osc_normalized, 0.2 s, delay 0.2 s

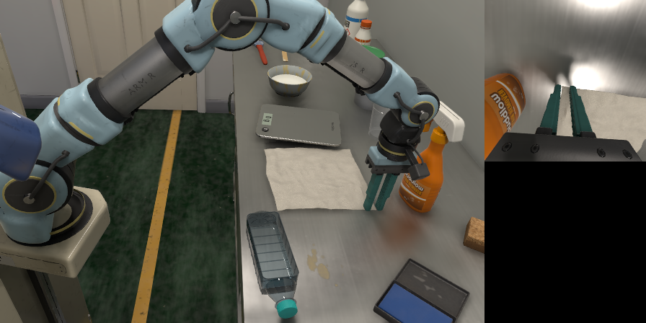R 381 -722 13, -1 3 -100, -30 95 3, 16. Camera -289 -537 589, 79 12 -61, 18 -98 5

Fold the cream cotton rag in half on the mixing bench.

[-0.002, 0.008, 0.009, -0.152, -0.036, 0.001, 0.65]
